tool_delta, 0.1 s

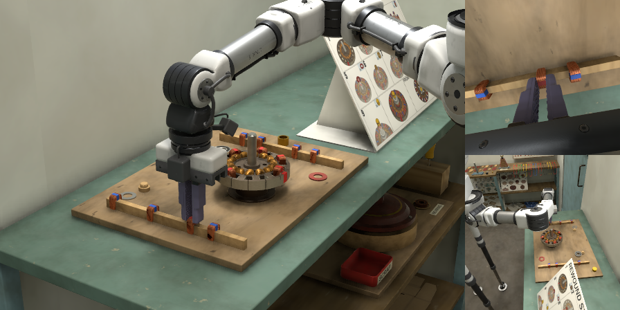R -68 602 1146, 0 100 0, 85 0 -53, 11. Base. Camera 656, 0 40 92, 100 0 0

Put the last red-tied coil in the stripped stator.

R500500491500500500489
